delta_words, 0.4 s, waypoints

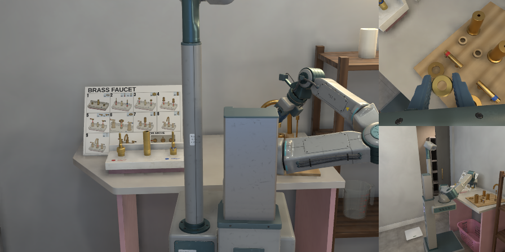R 305 505 1672, -43 79 43, 71 0 70, 31. Base. Camera 706, -1 29 96, 100 2 0

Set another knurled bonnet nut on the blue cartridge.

R left 148 up 17 away 32 cw 6 close 31 B500500500
